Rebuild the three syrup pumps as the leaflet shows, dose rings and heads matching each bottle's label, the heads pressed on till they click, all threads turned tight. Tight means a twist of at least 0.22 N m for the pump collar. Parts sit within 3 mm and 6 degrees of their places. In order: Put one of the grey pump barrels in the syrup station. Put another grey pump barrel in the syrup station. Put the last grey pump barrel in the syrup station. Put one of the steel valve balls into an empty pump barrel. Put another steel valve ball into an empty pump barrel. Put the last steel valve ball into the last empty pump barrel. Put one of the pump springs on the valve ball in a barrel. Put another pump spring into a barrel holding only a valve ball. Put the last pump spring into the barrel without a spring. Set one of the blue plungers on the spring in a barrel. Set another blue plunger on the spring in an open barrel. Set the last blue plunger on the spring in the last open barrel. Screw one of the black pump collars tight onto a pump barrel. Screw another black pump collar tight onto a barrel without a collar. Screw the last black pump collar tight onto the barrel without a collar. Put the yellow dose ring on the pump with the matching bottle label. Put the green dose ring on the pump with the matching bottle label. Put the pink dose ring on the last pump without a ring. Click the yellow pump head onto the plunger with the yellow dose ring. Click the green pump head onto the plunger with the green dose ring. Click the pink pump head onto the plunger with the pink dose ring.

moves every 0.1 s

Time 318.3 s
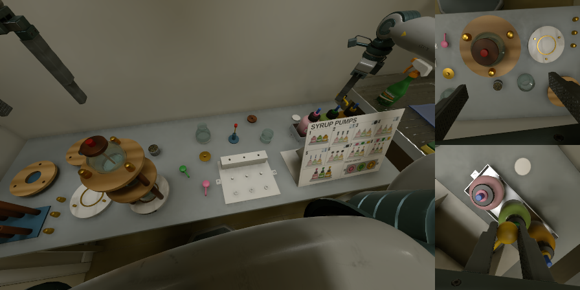C556 R642616390499600500570501571032e648548305 L412558311500600500403500475128e351507254 E485555

R569494501500503499500e495496506
R568496501500503499500
R562500501501503499500
R552505500501503499500
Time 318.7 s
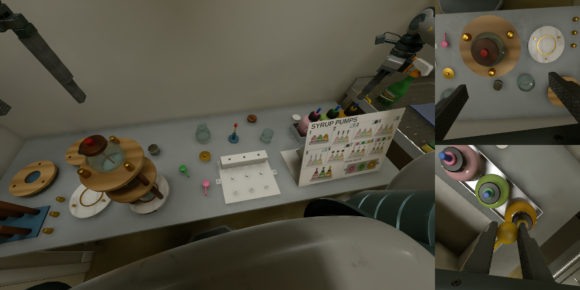C556 R665615391499600500573501569032e646546307 L412558311500600500403500475128e351507254 E485555

R535513500
R519518500
R507515500
R501507499500500499500
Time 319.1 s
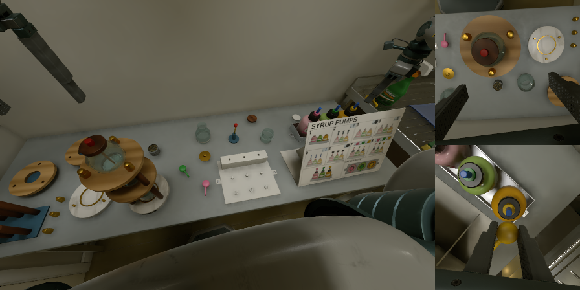C556 R674620391499600500574501567032e644548311 L412557311500600500403500475128e351507254 E485555

hold
hold
hold
R499499499
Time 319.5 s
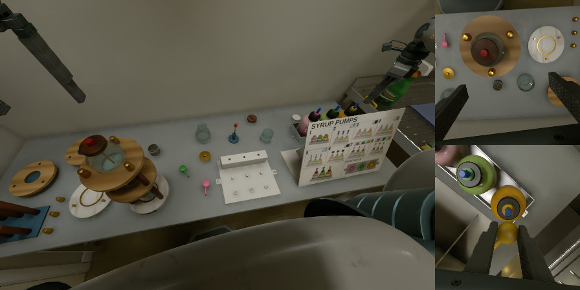C556 R675621391500600500574500567032e644548311 L412558311500600500403500475128e351507254 E485555

R496501502e495496507
R491504508e491498512
R489507510
R491511507
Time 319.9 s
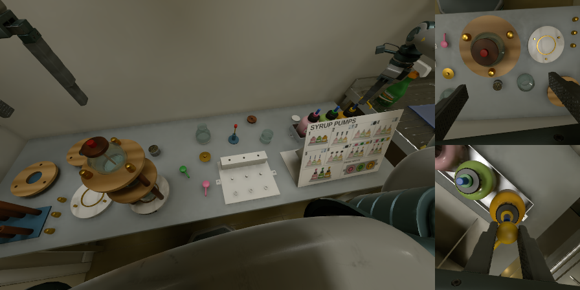C556 R672625393500600500574500567032e643549313 L412559311500600500403500475128e350507254 E485555

R494511503
R497510500
R499507499
hold
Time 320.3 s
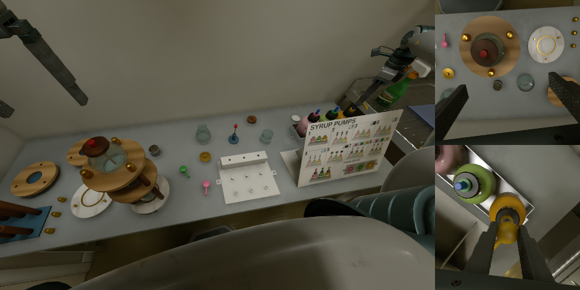C555 R672627395500600500574500567032e642551315 L412559311500600500403500475128e351507255 E485555

hold
hold
hold
hold
R500501499
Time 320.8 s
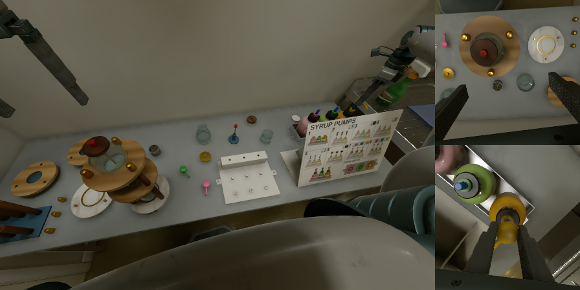C555 R672627395500600500574500567032e642551316 L412559311500600500403500475128e351507255 E485555

R500496499
hold
R499495499
R498496498
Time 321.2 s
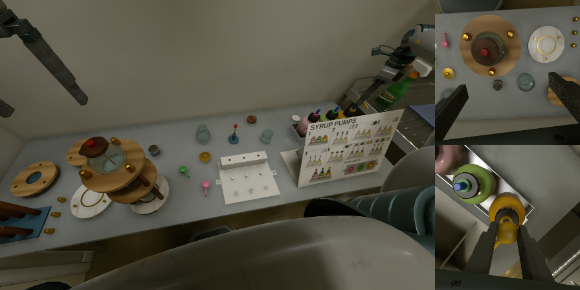C556 R671626394500600500574500567032e642550314 L412559311500600499403500475128e350507254 E485555

R498498498
R499501498
R499504499
R499505499
